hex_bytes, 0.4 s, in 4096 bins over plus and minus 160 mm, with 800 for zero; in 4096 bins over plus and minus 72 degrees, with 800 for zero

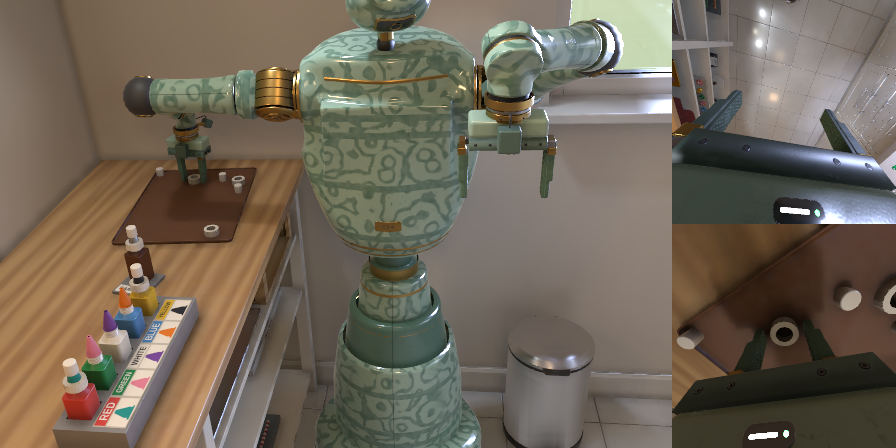R -455 847 1822, -1 100 -1, 94 0 -33, 52. L 226 506 983, 0 100 0, 99 0 -12, 110. Base. Camera 1746, -3 49 87, 100 6 0

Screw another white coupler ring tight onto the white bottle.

800800800800800800BAC800800800800800800000800800800
